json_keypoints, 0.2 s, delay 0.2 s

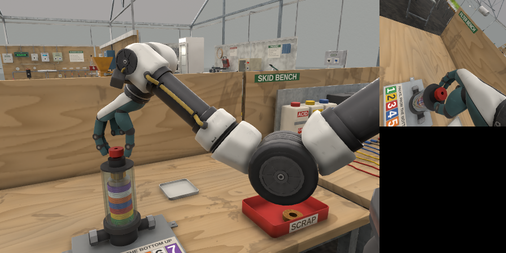R 617 -212 217, 0 0 -100, 100 4 0, 42, tips 15 18 124, 24 75 125, 6 76 125, -10 40 64, -21 39 59. Base. Camera 227 232 413, 41 -88 -24, -91 -41 -1
{"arm": {"points": [617.0, -211.2, 337.4, 586.1, -212.9, 217.4, 647.9, -210.3, 217.4], "thumb": [14.8, 18.4, 124.0], "index": [24.1, 75.0, 124.8], "middle": [6.4, 75.5, 125.1], "ring": [-9.7, 40.0, 64.4], "little": [-21.3, 39.0, 59.0]}, "base": [0.0, 0.0, 0.000]}

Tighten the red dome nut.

{"arm": {"points": [617.7, -212.3, 337.8, 601.5, -235.2, 217.9, 633.5, -190.3, 217.7], "thumb": [14.8, 22.4, 124.0], "index": [24.2, 68.0, 124.8], "middle": [6.4, 70.5, 125.0], "ring": [-9.7, 40.0, 65.8], "little": [-21.0, 39.0, 59.1]}}
